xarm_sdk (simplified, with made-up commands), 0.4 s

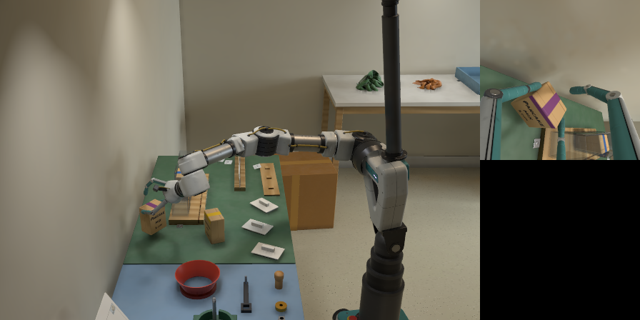R 895 -167 159, 58 -62 -53, -45 -78 43, 76, tips 0 -50 199, 25 15 197, -45 29 200. Base. Camera 808 1618 1156, -13 -89 -43, -99 14 0
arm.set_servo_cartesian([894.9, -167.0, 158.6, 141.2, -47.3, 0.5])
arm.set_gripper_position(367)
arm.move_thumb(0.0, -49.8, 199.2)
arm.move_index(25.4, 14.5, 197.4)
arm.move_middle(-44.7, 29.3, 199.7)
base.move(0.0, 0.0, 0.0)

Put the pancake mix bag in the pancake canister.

arm.set_servo_cartesian([870.1, -196.4, 267.0, 144.4, -45.2, 13.9])
arm.set_gripper_position(288)
arm.move_thumb(0.0, -37.6, 198.2)
arm.move_index(24.8, 14.0, 197.4)
arm.move_middle(-31.2, 14.7, 197.6)
